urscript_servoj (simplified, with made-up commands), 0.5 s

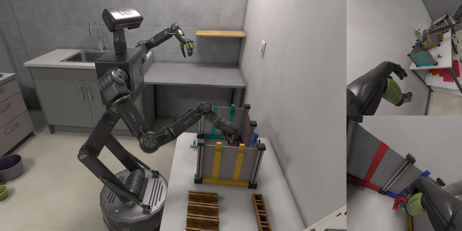R joints 40 29 -37 97 10 -77 48, 607 -215 139, 23 -4 -97, 95 -20 23, 1, tips 15 34 124, 16 55 126, 6 44 67, -10 40 59, -21 40 54. L joints 121 104 -91 102 131 -79 -44, 341 426 387, 22 -26 -94, -60 72 -35, 44, tips 15 -17 124, 23 -76 125, 6 -76 125, -10 -40 66, -21 -39 60. Torso joints 441. Base. Camera 427 -1115 793, -10 86 -50, 99 12 0
right: servoj([0.6927, 0.5108, -0.6504, 1.6925, 0.1718, -1.3389, 0.8336])
right: rq_move(253)
right: set_thumb([0.015, 0.034, 0.124])
right: set_index([0.016, 0.055, 0.126])
right: set_middle([0.006, 0.044, 0.067])
right: set_ring([-0.010, 0.040, 0.059])
right: set_little([-0.021, 0.040, 0.054])
left: servoj([2.1169, 1.8159, -1.5959, 1.7868, 2.2832, -1.3866, -0.7674])
left: rq_move(137)
left: set_thumb([0.015, -0.017, 0.124])
left: set_index([0.023, -0.076, 0.125])
left: set_middle([0.006, -0.076, 0.125])
left: set_ring([-0.010, -0.040, 0.066])
left: set_little([-0.021, -0.039, 0.060])
set_torso([0.441])
set_base([0.000, 0.000, 0.0000])

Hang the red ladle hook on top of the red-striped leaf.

right: servoj([0.9663, 0.3620, -0.6830, 1.5721, 0.3613, -1.4705, 0.6644])
right: rq_move(255)
right: set_thumb([0.017, 0.046, 0.121])
right: set_index([0.018, 0.045, 0.122])
right: set_middle([0.006, 0.044, 0.064])
right: set_ring([-0.011, 0.041, 0.057])
right: set_little([-0.021, 0.041, 0.052])
left: servoj([2.1172, 1.8169, -1.5951, 1.7895, 2.2828, -1.3865, -0.7657])
left: rq_move(136)
left: set_thumb([0.015, -0.016, 0.124])
left: set_ring([-0.010, -0.040, 0.065])
set_base([0.000, 0.000, 0.0001])
